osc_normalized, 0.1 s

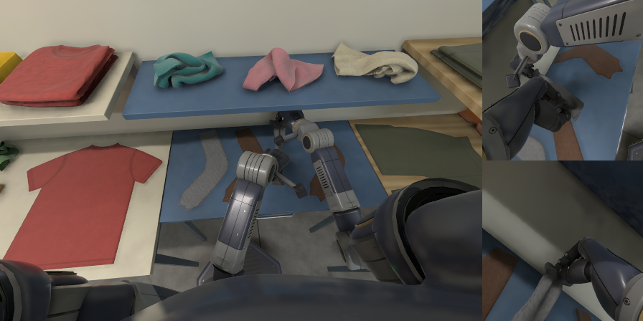R 587 -256 931, 53 5 -85, 84 9 53, 0, tips 14 44 123, 22 49 125, 5 53 126, -12 47 122, -27 49 109. L 353 -176 929, 3 -3 -100, -70 72 -5, 0, tips 16 -30 123, 21 -45 124, 4 -42 123, -13 -47 122, -27 -49 109. Base. Head -10 58. Camera 100 -14 1464, 52 -9 -85, -17 -99 0

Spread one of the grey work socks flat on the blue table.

[0.002, 0.073, -0.001, 0.000, 0.000, 0.000, 1.00, 0.000, 0.000, 0.000, 0.000, 0.000, 0.000, 0.000, 0.000, 0.000, 0.000, 0.000, 0.000, 0.000, 0.000, 0.000, 0.004, 0.072, 0.007, 0.000, 0.000, 0.000, 1.00, 0.000, 0.000, 0.000, 0.000, 0.000, 0.000, 0.000, 0.000, 0.000, 0.000, 0.000, 0.000, 0.000, 0.000, 0.000, 0.000, 0.000, 0.000, 0.000, 0.000]
